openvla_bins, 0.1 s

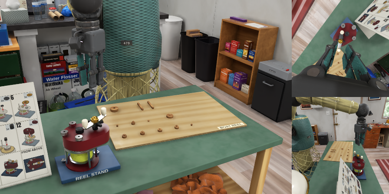R -160 -53 879, -1 91 42, -80 -26 54, 25. Camera 631, 2 -91 -42

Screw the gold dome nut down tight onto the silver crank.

125 140 129 127 124 127 57
